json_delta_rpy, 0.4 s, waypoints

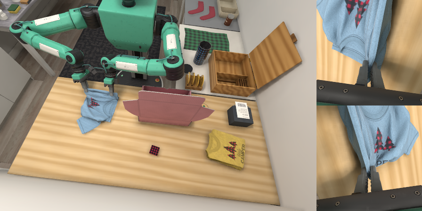R 508 -217 62, 47 16 -87, 88 -7 46, 7. L 510 -54 60, 46 0 -89, -89 0 -46, 7. Base. Camera 982 240 888, -46 1 -89, -11 99 7

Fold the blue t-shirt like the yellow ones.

{"right": {"position": {"x": -29.2, "y": 0.0, "z": -21.5}, "rotation": {"roll": -0.1, "pitch": 2.2, "yaw": 0.0}}, "left": {"position": {"x": -29.3, "y": -0.2, "z": -20.4}, "rotation": {"roll": 0.2, "pitch": 2.3, "yaw": 0.0}, "grip": 0.07}, "base": {"forward": 0.0, "left": 0.1, "turn_left": 0.0}}
